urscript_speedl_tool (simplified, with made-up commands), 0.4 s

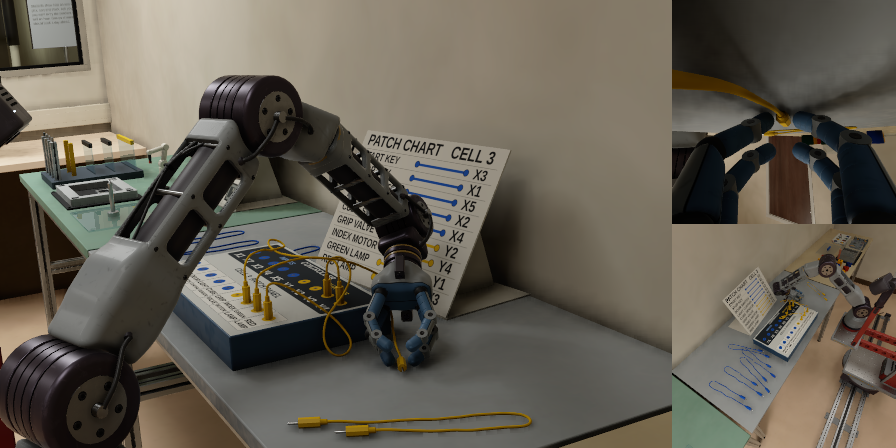R 65 483 1202, -10 55 -83, 99 -1 -13, 18, tips 18 -17 147, 18 17 146, -18 17 147, -18 -17 146. Base. Camera 510, -1 23 97, 100 6 0

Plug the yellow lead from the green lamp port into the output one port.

speedl(in_tool([-0.001, 0.000, -0.001, 0.00, 0.00, 0.00]), a=5)
rq_move(242)
set_thumb([0.000, 0.017, -0.001])
set_index([0.000, -0.012, 0.000])
set_middle([0.000, -0.018, 0.000])
set_ring([0.000, 0.013, 0.000])
set_base([0.000, 0.000, 0.000])
